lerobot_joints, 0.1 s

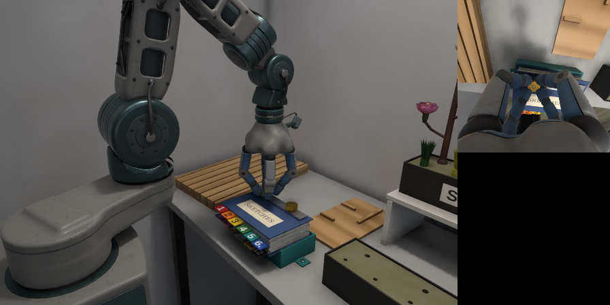R joints -17 23 6 133 0 42 122, 491 21 102, -1 0 -100, -62 -79 1, 17, tips 0 -18 156, 18 0 157, 0 19 157, -18 0 157. Torso joints 586. Base. Camera 5 -503 471, 55 75 -37, 80 -60 -2
{"j1.pos": -17.3, "j2.pos": 23.0, "j3.pos": 5.6, "j4.pos": 133.0, "j5.pos": 0.3, "j6.pos": 42.1, "j7.pos": 122.1, "grip.pos": 11, "thumb_x.pos": 0.0, "thumb_y.pos": -17.7, "thumb_z.pos": 155.7, "index_x.pos": 18.1, "index_y.pos": 0.0, "index_z.pos": 156.5, "middle_x.pos": 0.0, "middle_y.pos": 18.8, "middle_z.pos": 156.6, "ring_x.pos": -18.4, "ring_y.pos": 0.0, "ring_z.pos": 157.0, "t1.pos": 585.7, "forward.pos": 0.0, "left.pos": 0.0, "turn_left.pos": 0.0}

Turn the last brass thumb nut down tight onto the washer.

{"j1.pos": -17.0, "j2.pos": 22.9, "j3.pos": 5.9, "j4.pos": 132.7, "j5.pos": -0.4, "j6.pos": 41.6, "j7.pos": 121.6, "grip.pos": 2, "thumb_x.pos": 0.0, "thumb_y.pos": 1.6, "thumb_z.pos": 144.7, "index_x.pos": -13.6, "index_y.pos": 0.0, "index_z.pos": 134.8, "middle_x.pos": 0.0, "middle_y.pos": -13.2, "middle_z.pos": 134.7, "ring_x.pos": 15.5, "ring_y.pos": 0.0, "ring_z.pos": 134.0, "t1.pos": 585.6, "forward.pos": 0.0, "left.pos": 0.0, "turn_left.pos": 0.0}
